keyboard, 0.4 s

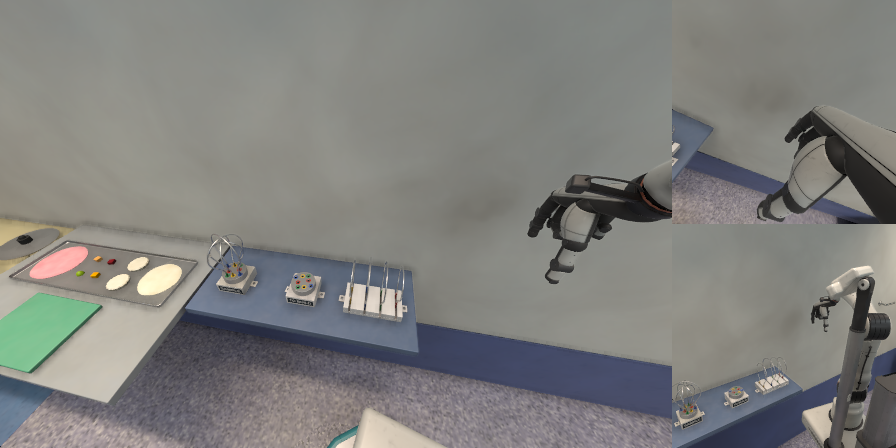R 448 353 349, 0 100 0, 35 0 94, 81, tips 22 -6 177, 21 131 178, 9 61 106, -14 57 94, -30 55 85. Base. Camera 691, 0 63 78, 100 0 0

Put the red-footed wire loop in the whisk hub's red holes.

> a40 f17 w13 q15 x29 thumb 0 18 0 index 0 -18 0
